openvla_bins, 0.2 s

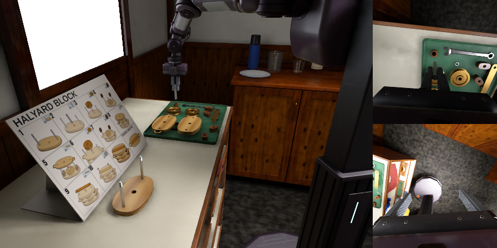R 560 -422 1204, 0 91 42, 98 -8 16, 110. L -53 -178 1331, 0 91 43, 97 10 -21, 11. Base. Camera 1371, 0 -91 -42

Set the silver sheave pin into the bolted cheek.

128 128 128 128 128 128 255 123 139 95 128 128 128 0 128 128 128
